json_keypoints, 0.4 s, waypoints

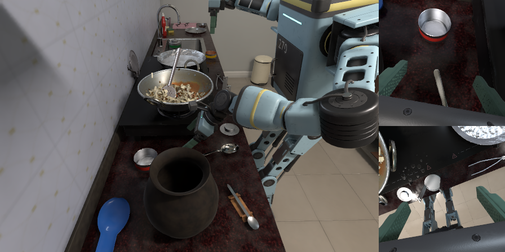R 382 -196 1204, 0 1 -100, -18 -98 -1, 108. L 510 289 941, 62 -11 -78, -18 -98 0, 108. Base. Camera 510 864 1453, -1 -78 -62, -100 2 -1
{"right": {"points": [381.0, -196.9, 1323.7, 393.1, -132.8, 1204.4, 370.1, -258.7, 1203.0]}, "left": {"points": [435.8, 302.3, 1034.1, 498.8, 226.1, 940.9, 521.2, 351.8, 940.7]}, "base": [0.0, 0.0, 0.000]}

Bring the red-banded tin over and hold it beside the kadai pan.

{"right": {"points": [380.8, -197.0, 1324.2, 393.0, -132.8, 1204.9, 370.0, -258.6, 1203.5]}, "left": {"points": [538.5, 304.6, 990.2, 601.9, 228.6, 897.1, 624.0, 354.3, 897.0]}, "base": [0.0, -0.1, 0.000]}
